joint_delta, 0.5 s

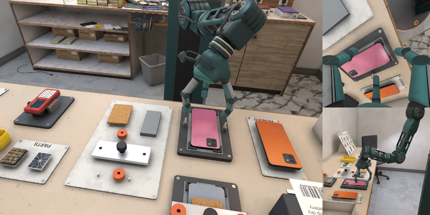R joints -44 11 98 -41 -103 -104, 393 202 858, 1 0 -100, -72 69 0, 99, tips 0 -58 152, 50 29 152, -51 29 153. Torso joints 730. Base. Camera 891 276 1208, -74 -31 -60, -41 91 3

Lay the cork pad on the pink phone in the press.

R683467599547563310499t500501500i501500500m501499500 B500500500
